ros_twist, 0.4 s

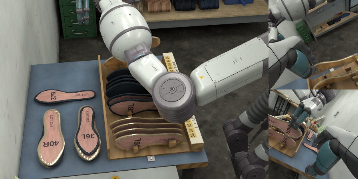R 740 -341 173, 0 34 -94, 0 94 34, 73, tips 21 12 153, 30 104 155, 6 105 154. L 610 -224 180, -14 -4 -99, -3 100 -4, 2, tips 22 -44 153, 30 -67 154, 6 -68 154. Base. Camera 712 1062 993, -10 -75 -66, -99 12 1

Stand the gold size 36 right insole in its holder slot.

right_twist: {linear: {x: 0.000, y: 0.000, z: 0.000}, angular: {x: 0.00, y: 0.00, z: 0.00}}
right_gripper: {position: 0.077}
right_thumb: {thumb_x: 0.000, thumb_y: 0.000, thumb_z: 0.000}
right_index: {index_x: 0.000, index_y: 0.000, index_z: 0.000}
right_middle: {middle_x: 0.000, middle_y: 0.000, middle_z: 0.000}
left_twist: {linear: {x: -0.017, y: -0.001, z: -0.059}, angular: {x: 0.06, y: -0.25, z: 0.04}}
left_gripper: {position: 0.000}
left_thumb: {thumb_x: 0.000, thumb_y: 0.000, thumb_z: 0.000}
left_index: {index_x: 0.000, index_y: 0.000, index_z: 0.000}
left_middle: {middle_x: 0.000, middle_y: 0.000, middle_z: 0.000}
cmd_vel: {linear: {x: 0.000, y: 0.000}, angular: {z: 0.000}}
